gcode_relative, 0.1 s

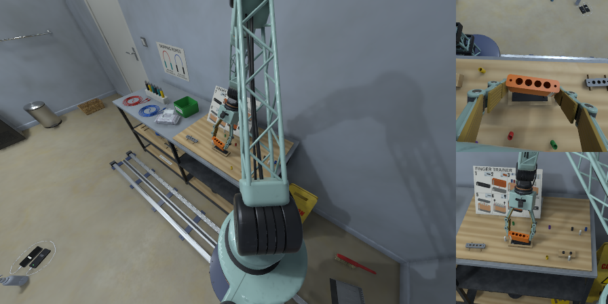R 518 -407 122, 9 40 -91, 99 -14 3, 113. Base. Camera 27 148 860, 40 -52 -75, -80 -60 0

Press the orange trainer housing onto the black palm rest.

G91 G1 X1.9 Y-3.5 Z-5.8 A2.9 B0.4 C2.2 S99.8
